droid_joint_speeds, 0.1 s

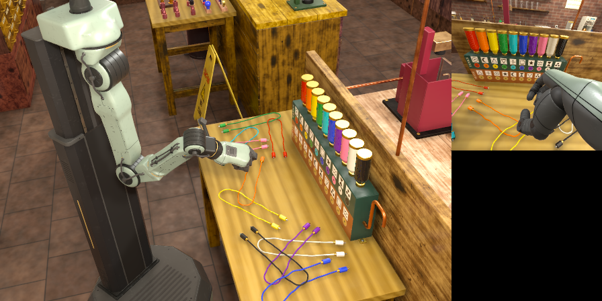R joints -13 -3 136 36 -99 7, 397 241 232, -27 42 -87, 84 55 0, 13, tips 22 33 129, 23 79 130, 8 52 90, -13 48 80. Torso joints 691. Base. Camera 1251 -811 1331, -52 60 -61, 78 62 -6

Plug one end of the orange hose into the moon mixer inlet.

[0.00, -0.07, -0.06, -0.01, 0.10, -0.08, 0.88, 0.000, 0.000, 0.000, 0.000, 0.000, 0.000, 0.000, 0.000, 0.000, 0.000, 0.000, 0.000, -0.089, 0.000, 0.000, 0.00]
